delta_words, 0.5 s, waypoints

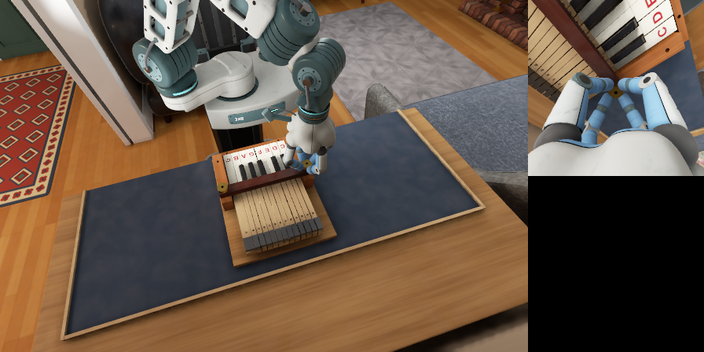R 76 511 380, 0 100 0, 90 0 43, 19, tips 0 -19 157, 18 0 157, 0 19 157, -20 0 157. Base. Camera 621, -5 83 56, 100 6 0

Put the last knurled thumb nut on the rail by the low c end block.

R near 2 cw 65 close 15t500519490i473500484m500472482r528500483 B500500500
